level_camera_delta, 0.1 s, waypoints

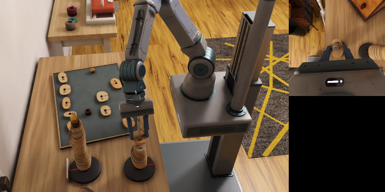R -14 818 698, 10 86 -49, -98 0 -21, 42. Base. Camera 1014, 0 67 74, 100 -1 0

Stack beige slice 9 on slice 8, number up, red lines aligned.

R500529500500501500515 B500500500
